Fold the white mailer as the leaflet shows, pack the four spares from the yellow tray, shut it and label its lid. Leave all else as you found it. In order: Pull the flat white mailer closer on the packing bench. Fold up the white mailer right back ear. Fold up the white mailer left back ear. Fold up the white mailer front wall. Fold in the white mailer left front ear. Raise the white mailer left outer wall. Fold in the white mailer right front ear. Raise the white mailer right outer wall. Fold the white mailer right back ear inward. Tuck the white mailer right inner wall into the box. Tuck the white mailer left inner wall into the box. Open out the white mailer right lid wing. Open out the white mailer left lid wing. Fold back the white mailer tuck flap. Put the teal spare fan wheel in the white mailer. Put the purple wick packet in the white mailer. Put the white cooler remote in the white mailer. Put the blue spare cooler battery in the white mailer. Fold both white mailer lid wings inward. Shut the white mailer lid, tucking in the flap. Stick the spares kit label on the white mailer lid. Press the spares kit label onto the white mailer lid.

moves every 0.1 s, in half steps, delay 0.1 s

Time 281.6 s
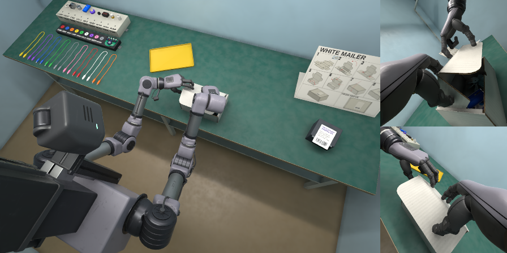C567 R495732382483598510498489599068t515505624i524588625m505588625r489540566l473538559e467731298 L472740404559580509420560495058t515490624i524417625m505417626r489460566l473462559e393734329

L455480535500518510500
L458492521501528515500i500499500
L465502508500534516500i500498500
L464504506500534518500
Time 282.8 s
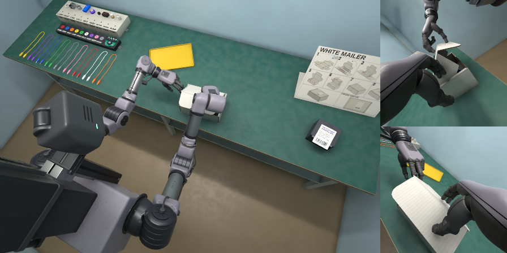C567 R495732382483598510498490599068t515505624i524588625m505588625r489540566l473538559e467730298 L456750409535593486415537536057t515489624i524416625m505418625r489460566l473462559e390712353

L505542495
L501536494m500498500
L500538492m500499500
Li499506501
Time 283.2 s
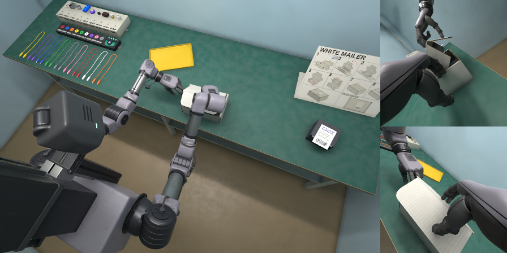C567 R495732383483598510498489599068t515505624i524588625m505588625r489540566l473538559e467730298 L457757408536592486415539536060t515489624i524412625m505417625r489460566l473462559e391711353

R503502495t500500501 L505532489i499509501
Li499510502
Li499511502
Rt499499500i500498500m500499500 Li499513502
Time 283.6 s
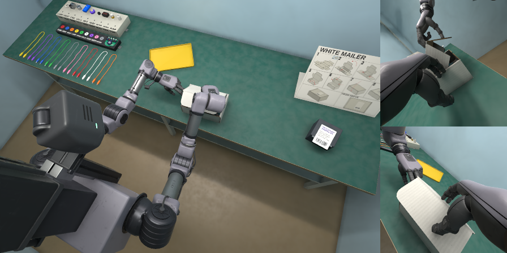C567 R495732383483598510498489599068t515505625i524588625m505588625r489540566l473538559e467731298 L456757409538591485416541536061t515489624i524410625m505416625r489460566l473462559e390710354

R507504489510498500500t499503499i499495500m500496500 Li499514501
R514510485527496500500t500506499i499494500m500495500 Li499515501
R517514479535494498500t500503499i500499500m500495500 Li499515500
R519516478537494498500t499504500m500496500 Li498516500
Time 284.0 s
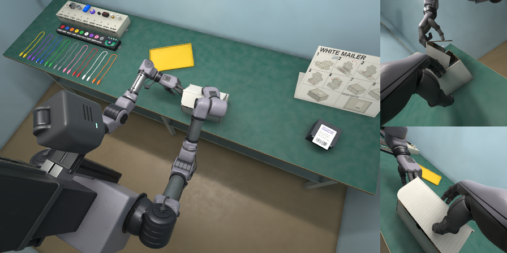C567 R497733382483596521496478597061t516508624i524586625m505584625r489540566l473538559e468734294 L456757409539591484417542536060t515489624i524412626m505416625r489460566l473462559e390710354

R514514483539496499500t499508500i500495500m500497500 Li498516500
R511514488540498497500r500500499l500500499 Li498517500
R508512494538500494500t500507500i499493500m500497500r500500498l500500498 Li498517499
R507514495538500494500t500506500m500497500 Li498518499
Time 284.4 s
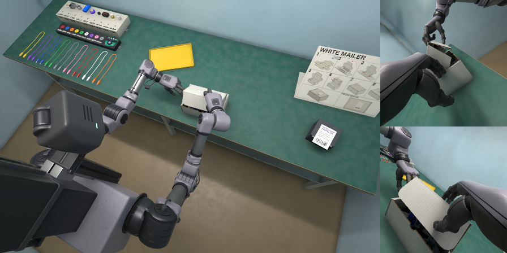C567 R499735381484587547493452587054t516514624i524585625m505581625r489540565l473538559e471743281 L457757408539591484417542536060t515489624i524413625m505416625r489460566l473462559e390710354

R505512497537500492500t500506500i499493500m500497500r500500498
R503512497536500486500t500507499i499493500m500497499l500501499 Li498518499
R502510498537500482500t500508499i499492500m500496499r500501498l500501498 Li498518499
R502510500535500481500t500509499i499492500m500496500r500500497l500500498 Li498519499
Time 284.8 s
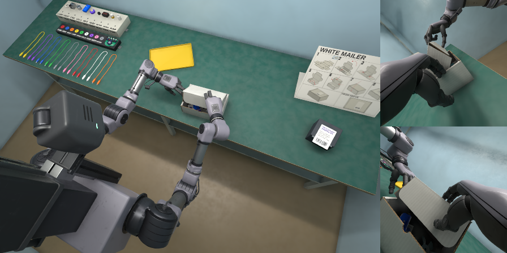C567 R500737382491573567489432572047t516517624i524581625m505577625r489540563l473538557e469748270 L457757408539591484417542536059t515489624i524414625m505416625r489460566l473462559e390710354

R502508498524500485500t499507499m500497500r500500497l500500498
Rt499504499r500500497l500500498 Li498520499
Rt499501500i500495499m500501500r500501498l500501498
Rt499499500 Li498521499
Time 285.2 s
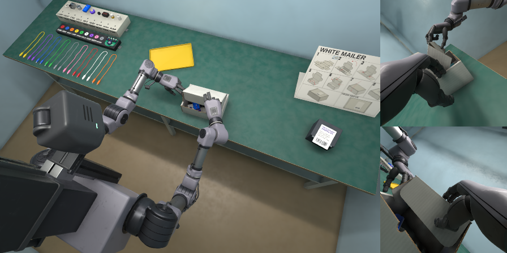C567 R500737383496564577483424562042t516520624i523580626m505574624r488541559l473538554e469750265 L457757408539591484417542536059t515489624i524414625m505417625r489460566l473462559e390710354

Ri500496500m500502501r500500501l500500501
R499512494507498497500t499499500i500497500r500500503
R497524487518498494500t499498500r500499503l500499502 Li498522499
R496534483523500491500i500498500r500499503l500499502
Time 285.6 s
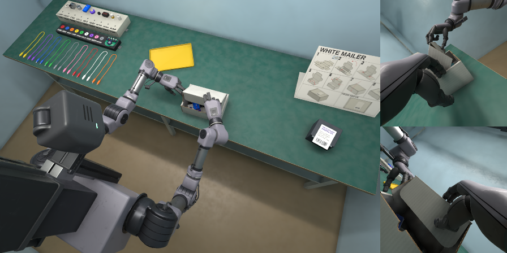C567 R500738382496561579482422559043t516519624i523579625m505576625r488541561l473539555e469750264 L457757408539591484417542536059t515489624i524415625m505416625r489460566l473462559e390710354

R496536483523500489500l500500502 Li498522498
R495534485525500489500r500500502l500500502 Li498522498
R495534485525500491500
R499526487516500493500 Li498522498
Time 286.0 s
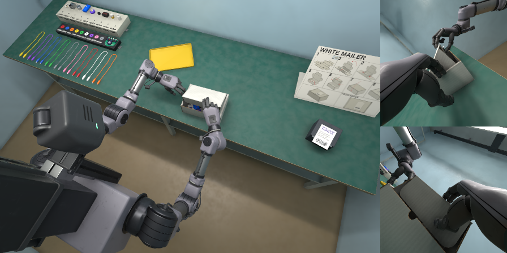C567 R499744380500546589476414545045t516517624i523579626m505576625r489540563l473538557e470752255 L457756408539591484417542536058t515489624i524416626m505417625r489460566l473462559e390710354

Rr500500501l500500501
hold
R500502498m500501500 Li498523497
hold
R498500498491496502500t498499501r500500501
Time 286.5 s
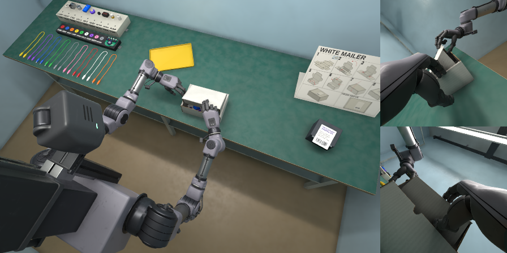C567 R499746379501542591474412541046t517517624i523580626m505576625r489540564l473538558e473753252 L457757408539591484417542536058t515489624i524416625m505417625r489460566l473462559e390710354

R498498498477492503500i500498500m500501500l500500501
R498496498466490505500t498499500i500499500m500501500r500500501
R498496498464490504500m500501500r500500501
R496496499464490504500m500501500 L499528485504494511500
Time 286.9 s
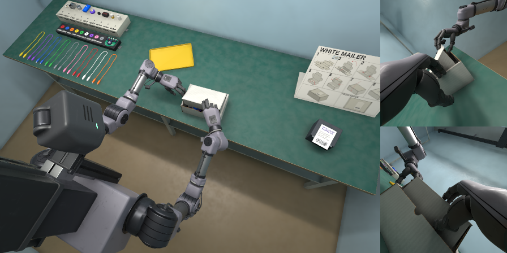C567 R499746379495557582474420554049t516515625i523580626m505577625r489540565l473538559e472752255 L457756408539591484417542536057t515489624i524416625m505417625r489460566l473462559e390710354

R498498500464488504500i500498500 L499514477504490511500
R498498500464486504500 L496496472504488511500
R498500502466486505500i500497500 L487480475502490509500m500496500
R497500503466486505500i500497499 L475452492i501493501m500495500
